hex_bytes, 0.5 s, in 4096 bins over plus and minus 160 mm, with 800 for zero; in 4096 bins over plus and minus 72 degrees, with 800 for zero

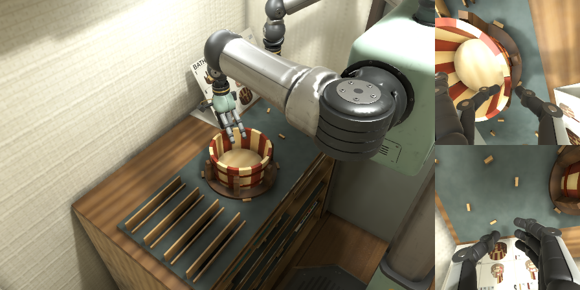R 167 753 1120, 0 100 0, -69 0 -73, 24, tips 0 -22 145, 23 20 146, 0 20 146, -23 20 146. L -14 799 939, 6 99 -13, -45 14 88, 25, tips 0 22 145, 23 -99 132, 0 -21 146, -23 -99 132. Base. Camera 951, -4 68 73, 100 5 0

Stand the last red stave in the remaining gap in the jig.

8028017FF800800800CED80080080080080080080080080080080080079645F39D781804801CC48008008008008008008008008008007F2802800800800
